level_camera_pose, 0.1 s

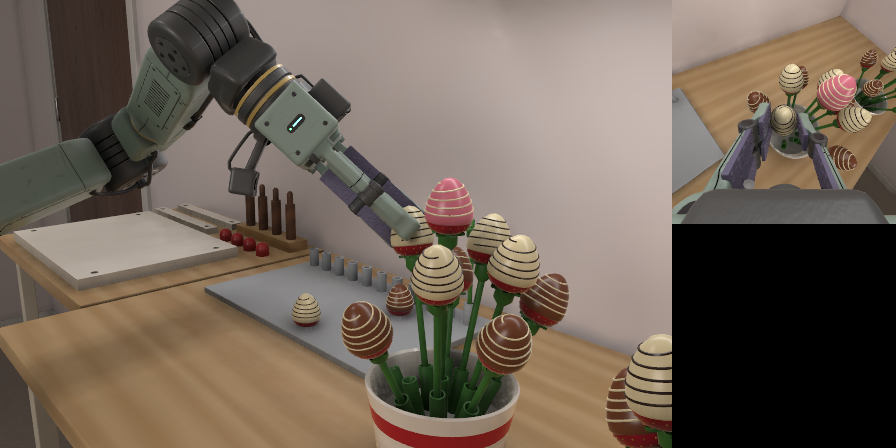R 54 138 575, 73 67 -16, -3 -21 -98, 32. Base. Camera 358, 0 24 97, 100 1 0
R514535394573567484497479402032 B500500500

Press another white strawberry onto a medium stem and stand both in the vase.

R514535394573567484497479402026
